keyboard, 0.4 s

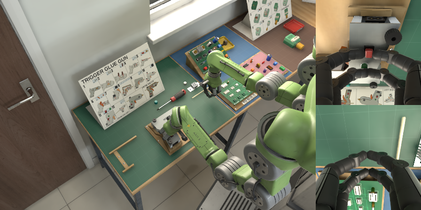R 289 1215 951, 5 100 -7, -60 8 79, 0, tips 18 -8 145, 18 5 146, -18 7 146, -18 -6 146. L 48 1212 703, -18 95 24, -80 0 -61, 10, tips 18 13 130, 18 -13 130, -18 -5 129, -18 5 130. Base. Camera 2009, 0 81 58, 100 0 0

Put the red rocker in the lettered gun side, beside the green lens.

L> a1 r10 w2 x10
